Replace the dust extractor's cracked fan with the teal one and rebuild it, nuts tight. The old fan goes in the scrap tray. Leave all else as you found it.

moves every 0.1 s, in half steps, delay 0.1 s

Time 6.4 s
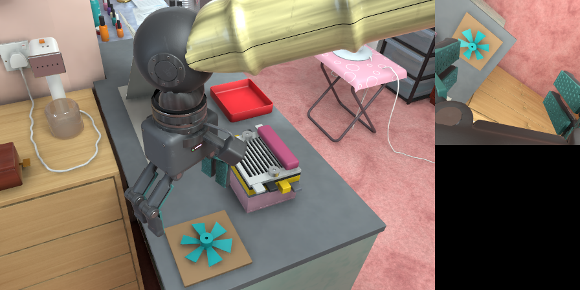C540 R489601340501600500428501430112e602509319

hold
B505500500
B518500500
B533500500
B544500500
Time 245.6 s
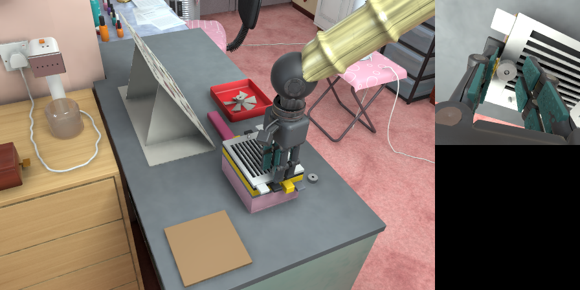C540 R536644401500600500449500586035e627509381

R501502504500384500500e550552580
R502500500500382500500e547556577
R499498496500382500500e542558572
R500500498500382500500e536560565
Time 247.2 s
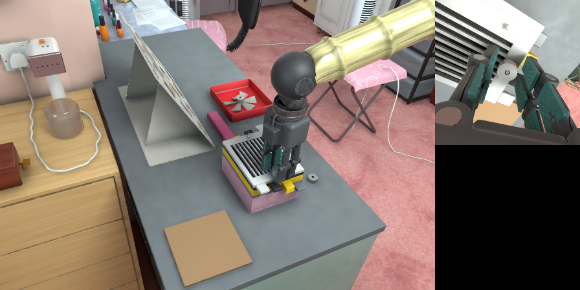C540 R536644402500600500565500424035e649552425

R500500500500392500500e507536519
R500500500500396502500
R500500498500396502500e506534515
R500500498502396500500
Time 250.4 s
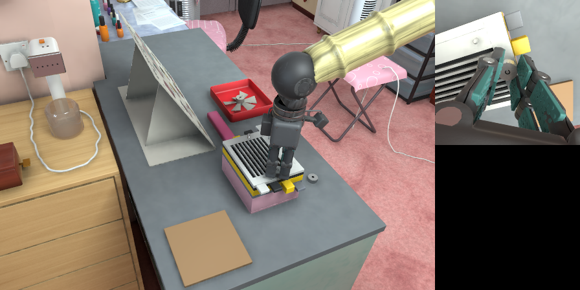C540 R536644401500600500471500404020e647542419

R500500498500612498500
R500500498500612500500e478448458
R500500498500614500500
R500500498500614500500e470444445
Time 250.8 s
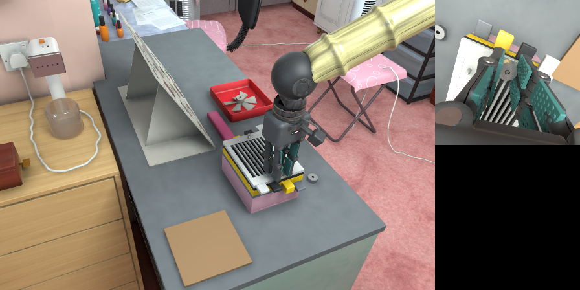C540 R536644401500600500409500458020e643531410

R500500498500616498500
R498500499498618499500e462444435
R498500499500618500500e456446430
R498500499500618500500
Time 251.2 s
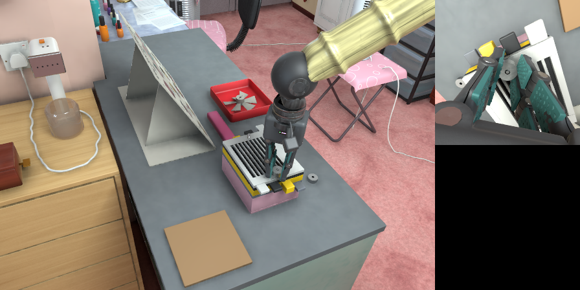C540 R537644401500600500410500543020e636519397

R498500499500608498515e451454425
R498500499501564498500
hold
hold
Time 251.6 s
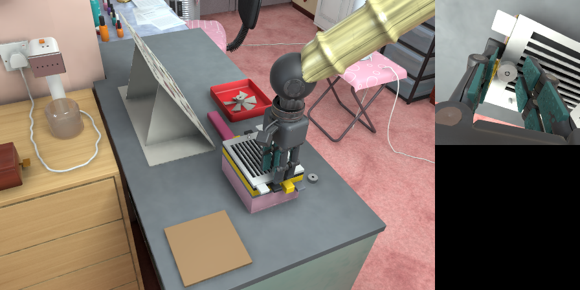C540 R536644401500600500452500588035e628510383

R500500500500488500500
R500500498500446500500e529522542
R500498500500402500500
R503500503500384500500e552554580
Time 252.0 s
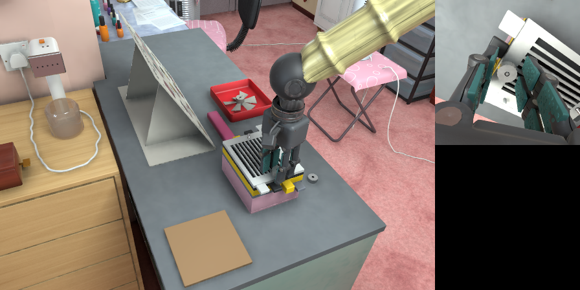C540 R536644401500600500430500571035e630512386

R500500500500382500500
R500500498500382500500e542560570
R500500498500382500500
R500502500500384500500e531558558
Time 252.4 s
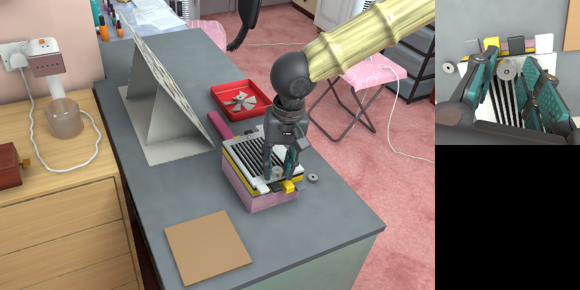C540 R536644401500600500400500490035e639524402

R500500500500386500500
R500500500500388500500e524554548
R500500500500388500500
R500502500500390500500e518552539
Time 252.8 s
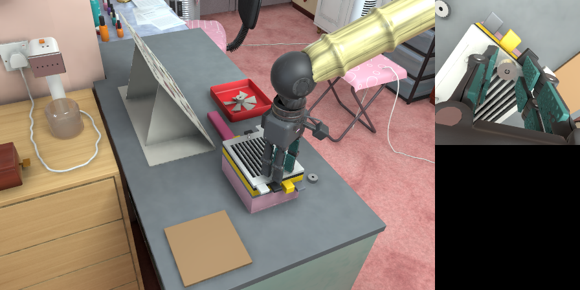C540 R536644401500600500443500418035e645536414

R500500498500392500500
R500500498500392500500e513546530
R500500498500392502500
R500500500500394502500e510542526
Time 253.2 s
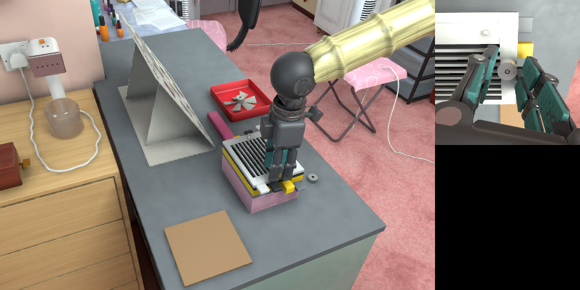C540 R536644401500600500521500402035e648546421

R500500500500392500500
R500500500502392500500e505538521
R500500498502392500500
R500500498500392500500e506536517
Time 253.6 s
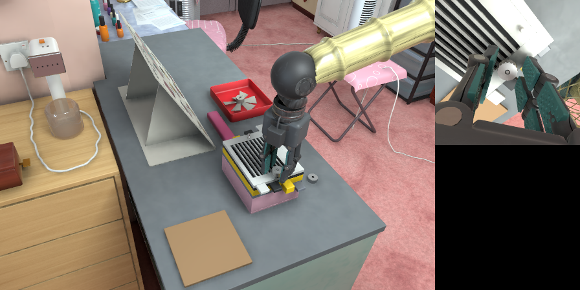C540 R536644401500600500579500439035e650554426

R500500500500396500500
R500500500500396500500e506534517
R500500498500396500500
R500502498500398500500e503528514
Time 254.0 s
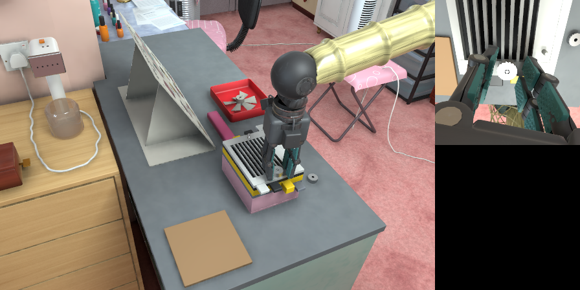C540 R536644401500600500597500524035e651562430

R500500500500398500500
R500500500500398500500e503528512
R500500500500410500500
R498500499500448502500
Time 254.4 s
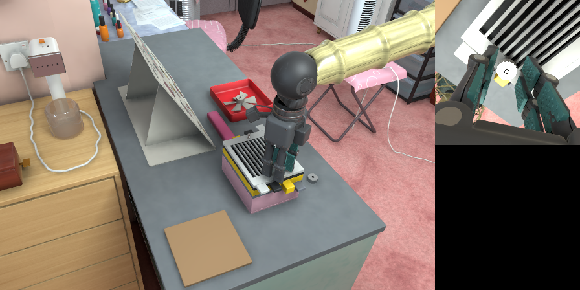C540 R536644401500600500554500584035e651567432

R500500498500484500465
R500500498500498500500
hold
hold
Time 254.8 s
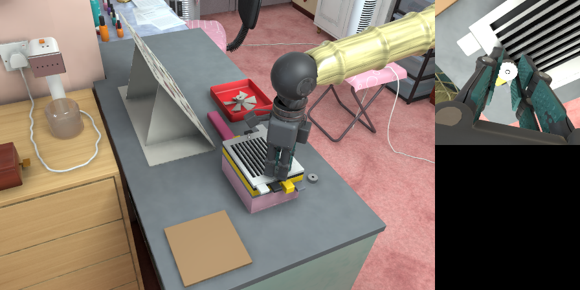C540 R536644401500600500541500591022e651569433

hold
hold
R500500500500544500500e501494498
R500500500500586500500
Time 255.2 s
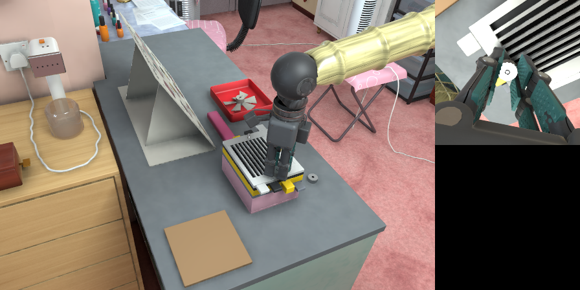C540 R536644401500600500544500590021e651569433

R500500500500602500500e498476490
R500500500500604500500
R500500500500604498500e497472488
R500500500500604498500
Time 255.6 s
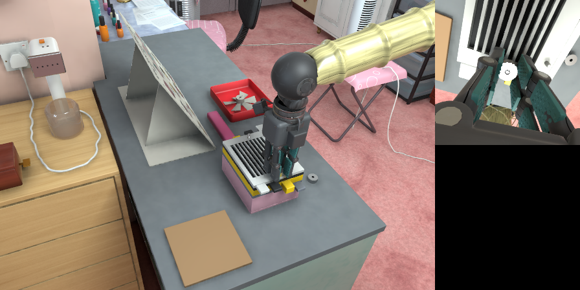C540 R536644401500600500594500535020e651564431

R500500500500604500500e497472486
R500500500500604500500
R500500500500608500500e494468483
R500500500500608498500
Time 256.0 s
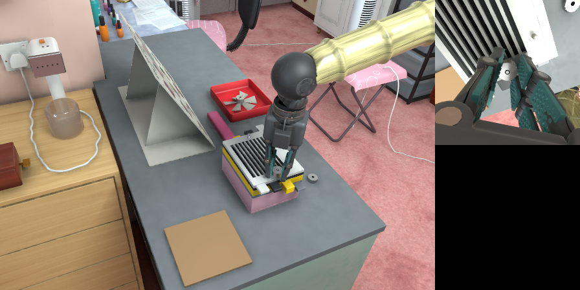C540 R536644401500600500591500458020e650558428

R500500500500608498500e493466481
R500500500500608500500
R500500500500608500500e490462478
R500500500500608498500
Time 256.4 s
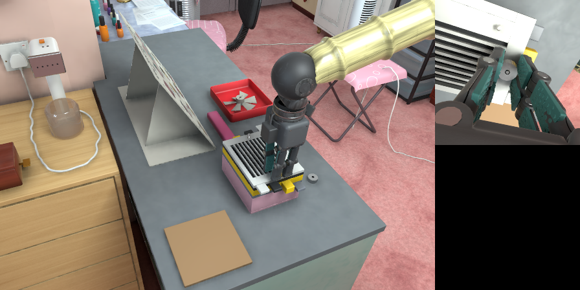C540 R536644401500600500531500405020e649550423

R500500500500608498500e487458472
R500500500500608500500
R500500500500610500500e484454467
R500500498500612500500
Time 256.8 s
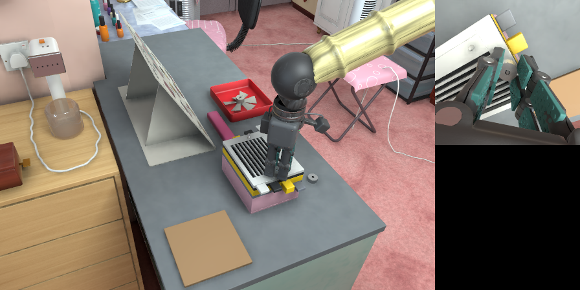C540 R536644401500600500453500412020e647541417

R500500498500616498500e478448458
R500500498500616498500
R500500498500620500500e471444447
R500500498500624500500
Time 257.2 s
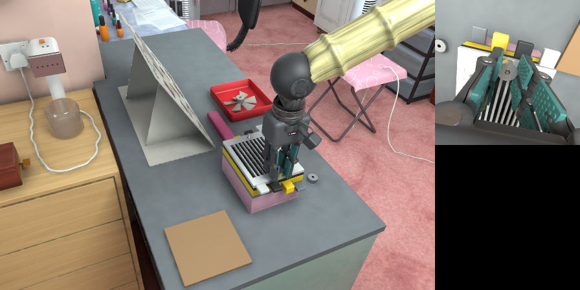C540 R536645401500600500403500476022e642530409

R500500500500622500500e461442433
R500500500500620500500
R500500498500620500500e453444425
R498498499500610498500
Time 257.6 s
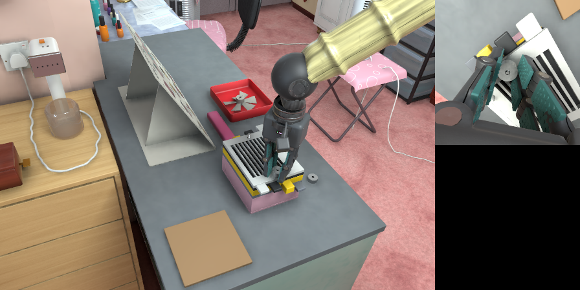C540 R536645401499600500421500561022e635518395

R498498500500566498500
R500498500502524500500
R500498500
hold
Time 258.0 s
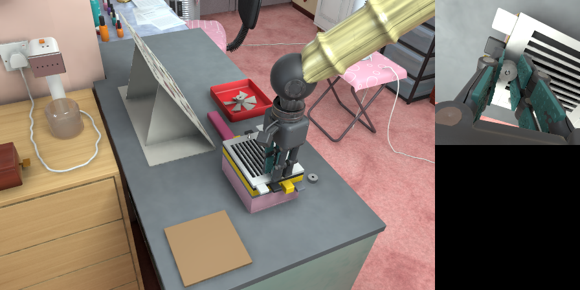C540 R536645401500600500451500587020e628511385

R500498500500502500514
hold
hold
hold
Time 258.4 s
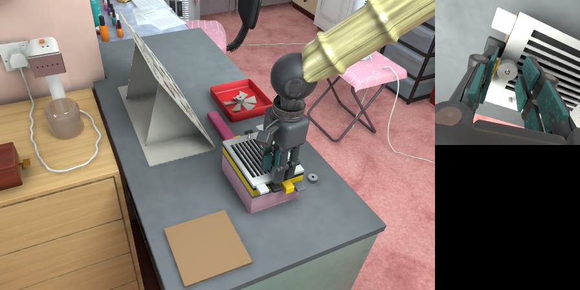C540 R536645401500600500452500588034e628511385

hold
hold
R500474498e518496498
R500448500500496500500e534490494
R509438504500484500500e546492501
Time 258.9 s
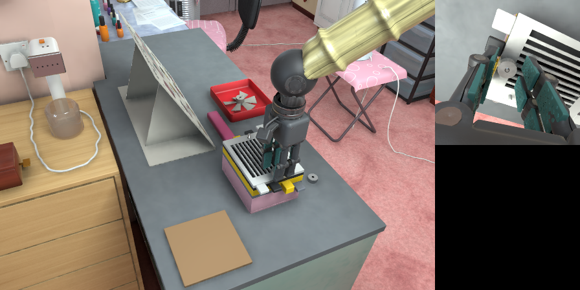C540 R536641401500600500452500588034e630511384

R519450510500468500500e556504517
R532478521500438500500e569526545
R546504530500410500500e578548570
R553516532500398500500e583560579
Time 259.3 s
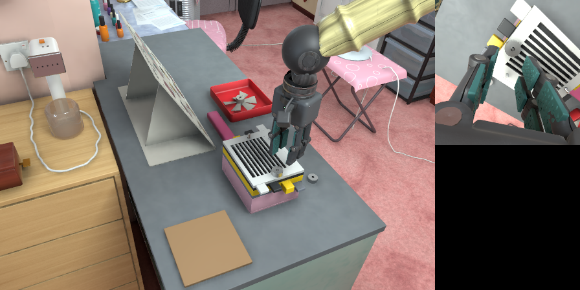C540 R540633404500600500431500572034e642512388

R553514532500398500500e583564572
R553514531502398500500e581566565
R553514531502398500500e578568557
R553520531501400498500e572568551
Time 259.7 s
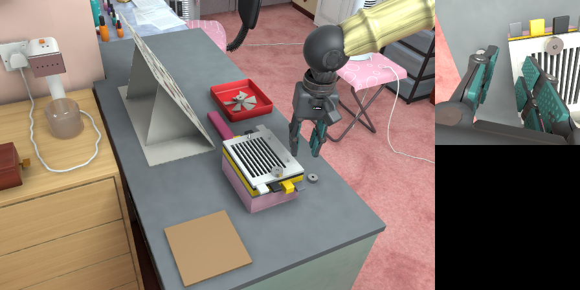C540 R553636412499600500400499494034e660525405

R548530530501406498510e562568545
R539554526500422500500e543564541
R529578520500440500512e522558538
R522580513502458500500e508546531
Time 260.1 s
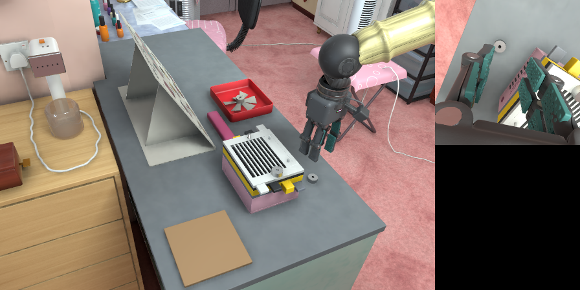C540 R563645418500600500424499435046e674540415

R514566507502470500500e501534522
R507534502500484500500
R502510500
hold
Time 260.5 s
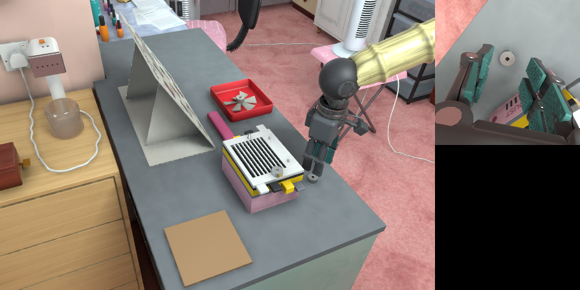C540 R565657420500600500438500422046e674548420

hold
hold
R498522500500500500493
R498544500500500500490
R498548500
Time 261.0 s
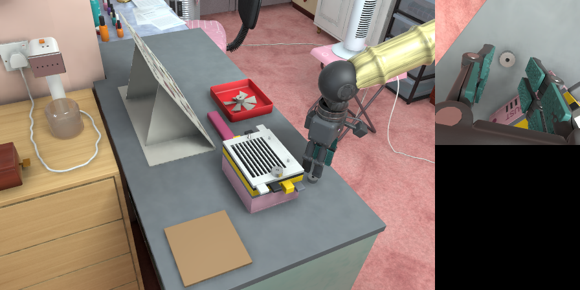C540 R565660420500600500438500422037e674548421

R498540500e486514512
R500530498e490514511
R500524498e492510508
R500516500e495506503
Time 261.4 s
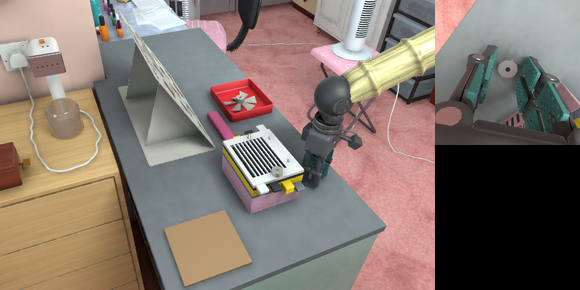C540 R565668420500600500437500422036e670551423

Re498502500
hold
R500498498500500500464
hold
